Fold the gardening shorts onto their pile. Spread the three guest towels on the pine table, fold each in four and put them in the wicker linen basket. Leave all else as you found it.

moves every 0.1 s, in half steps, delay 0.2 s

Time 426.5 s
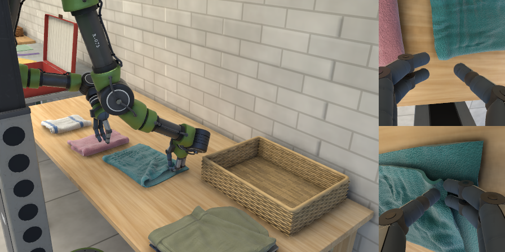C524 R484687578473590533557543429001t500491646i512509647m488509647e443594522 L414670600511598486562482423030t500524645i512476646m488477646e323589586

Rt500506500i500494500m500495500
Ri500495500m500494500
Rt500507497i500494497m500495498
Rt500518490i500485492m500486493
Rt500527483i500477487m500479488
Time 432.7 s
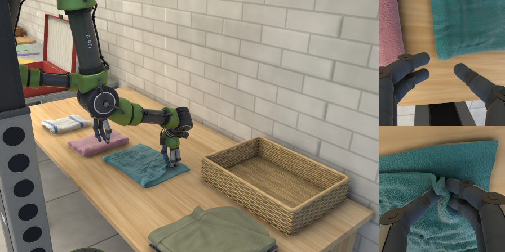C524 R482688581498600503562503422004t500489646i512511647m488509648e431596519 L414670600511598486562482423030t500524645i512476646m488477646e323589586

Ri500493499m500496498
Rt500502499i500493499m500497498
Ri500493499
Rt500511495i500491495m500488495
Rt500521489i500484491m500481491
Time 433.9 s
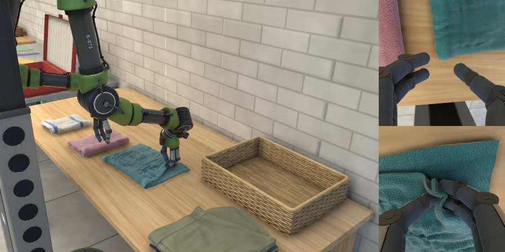C524 R482687581498600503562503422000t500490645i512504646m488505647e431596519 L414670600511598486562482423030t500524645i512476646m488477646e323589586

R499480498
R501476497502500503500
R503472498504498502500
R505472497504498502500
R506474498505498504500
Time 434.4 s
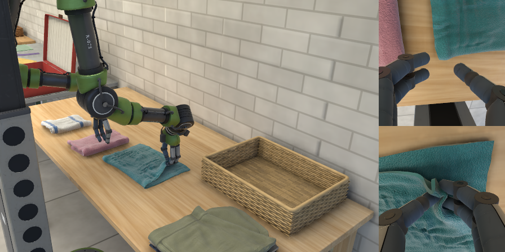C524 R482684581497600503562504422000t500490645i512504646m488505647e430596519 L414670600511598486562482423030t500524645i512476646m488477646e323589586

R509476496505500504500
R514476496506500506500
R520476494506500506500
R524478496509500506500
R527482494509500506500
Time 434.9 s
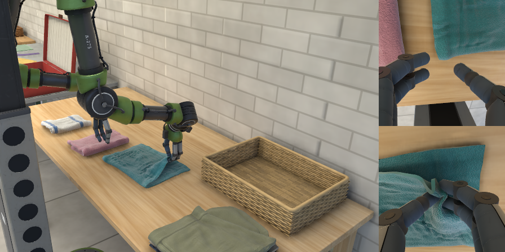C524 R485679581494600508563510423000t500490645i512504646m488504647e431596519 L414670600511598486562482423030t500524645i512476646m488477646e323589586

R527486494510500508500
R527490494508500509500
R528496496510500508500
R527504497510500508500
R528510499510502508500
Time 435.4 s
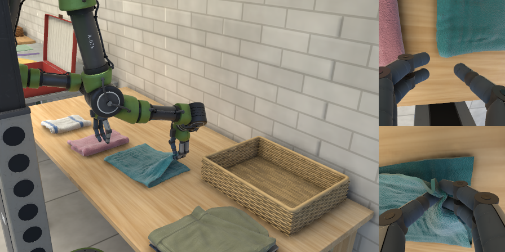C524 R491677580488598514562519424000t500490645i512504646m488504647e436595521 L414670600511598486562482423030t500524645i512476646m488477646e323589586

R523516499509502506500
R519518500509502506500
R511520498508500504500
R503518498508500504500
R501518497505500504500
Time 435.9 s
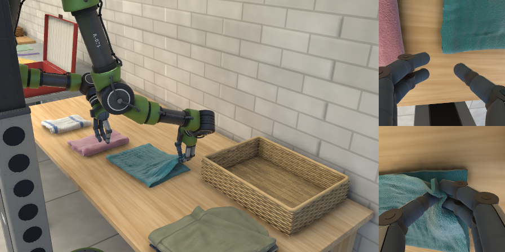C524 R495680580484596521560526424000t500490645i512504646m488504647e443594523 L414670600511598486562482423030t500524645i512476646m488477646e323589586

R499516498505500504500
R497514499
R498510501
R498506501
hold
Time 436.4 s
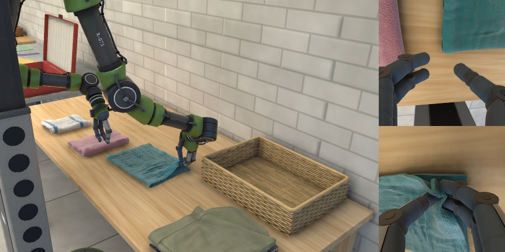C524 R496684580481595524559531426000t500490645i512504646m488504647e448593524 L414670600511598486562482423030t500524645i512476646m488477646e323589586

hold
hold
R496494498498500497500i500481489m500479488
R496494498495500496500t500515491i500491494m500490493
R494492499491500494500t500494499i500512500m500511499
R498492501491500494500t500479501i500521500m500520500
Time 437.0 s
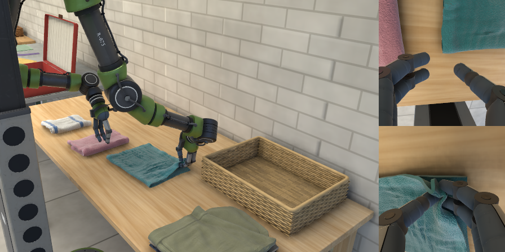C524 R496685580482595523559530425000t500490645i512504646m488504647e447593524 L414670600511598486562482423030t500524645i512476646m488477646e323589586

R497492499490500492500t500476502i500524501m500524501
R497492499492500491500t500480501i500522500m500522500
R494494499492500491500t500492500i500512500m500513500
R496494501493500493500i500505500m500505500
R497492499491500494500t500501500
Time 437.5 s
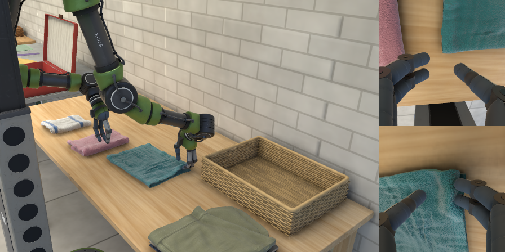C524 R495684580487598517561522424046t500467645i512530646m488529646e444594524 L414670600511598486562482423030t500524645i512476646m488477646e323589586

R496490501491500494500
R492482503490500492500
R489472505491500494500
R487464506493500493500
R484460505493500493500
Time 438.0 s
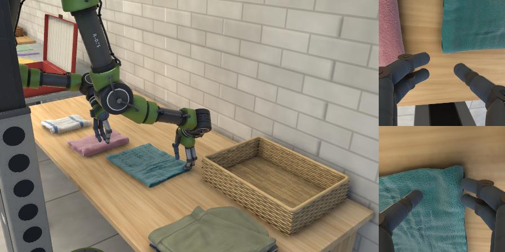C524 R495682580492599510562513423048t500467645i512532646m488532646e440594523 L414670600511598486562482423030t500524645i512476646m488477646e323589586

R484460505493500493500
R486460507494500494500
R489472505495500496500
hold
hold
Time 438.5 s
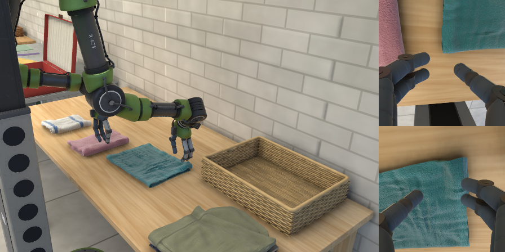C524 R492675581496600505562506422048t500467645i512532646m488532646e435595521 L414670600511598486562482423030t500524645i512476646m488477646e323589586

hold
R497496502 L506498494t500505500i500496500m500495500
R493496504 L513498487501502502500t500509500i500492500m500491500
R489496509499500498500 L522498479504502502500i500492500
R485498514497498499500 L528498474505502504500
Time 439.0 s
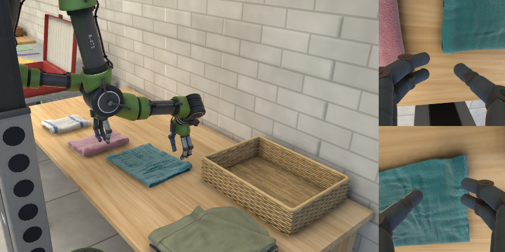C524 R492674582497600504562505422048t500467645i512532646m488532646e434595521 L414670600511598486562482423032t500525645i512476646m488476646e323589586

R483498518 L535500470505502504500
R480498520497498499500 L542502465505502504500
R477496523 L544504462506500506500
R475496524498498497500 L546504460508498504500
R476496525 L545504459508498504500
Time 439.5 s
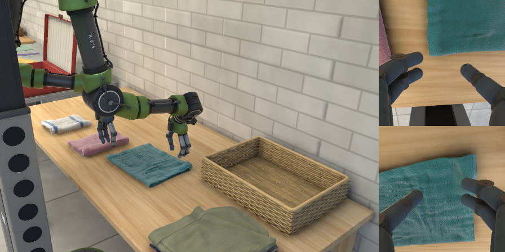C524 R489674585497600503563504422048t500467645i512532646m488532646e434595522 L421670594508599489561487422048t500533645i512468646m488468646e327591596

R474498526498498497500 L546506460508498504500
R473500528 L546508460506496506500
R471502529499498498500 L546510460505496504500
R470506531500496500500 L549514461505496504500
R469510532500496500500 L549516461505496504500
